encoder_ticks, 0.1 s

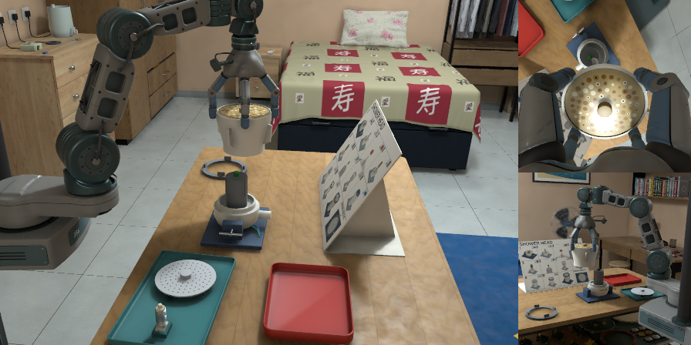R joints 5 -35 16 72 3 92 -65, 566 182 288, 0 0 -100, -3 100 0, 133, tips 0 -76 158, 76 0 158, 0 76 158, -76 0 158. Torso joints 590. Base. Camera 554 -1037 675, 4 91 -41, 100 -4 1
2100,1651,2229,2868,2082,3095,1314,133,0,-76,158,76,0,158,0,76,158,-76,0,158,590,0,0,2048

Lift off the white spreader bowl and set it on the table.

2017,1707,2285,2842,2090,3066,1526,118,0,-55,159,42,0,158,0,42,158,-41,0,158,592,0,0,2048
